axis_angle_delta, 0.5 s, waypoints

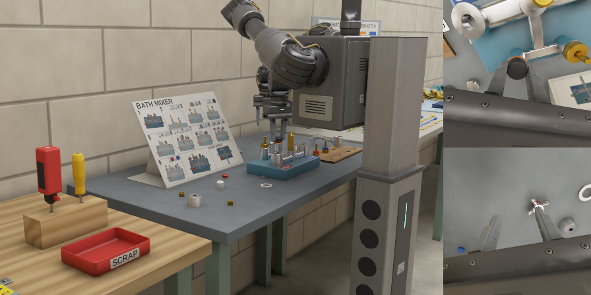R 600 -273 923, 0 -1 -100, -78 -63 0, 56. L 348 -37 928, 0 0 -100, 39 92 0, 30. Base. Camera -792 1430 1304, 68 -70 -22, -71 -70 1

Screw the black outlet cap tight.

right position: 0.0 0.0 0.0
left position: 0.0 -0.1 0.0; gripper: 4.6
base: 0.0 0.0 0.0
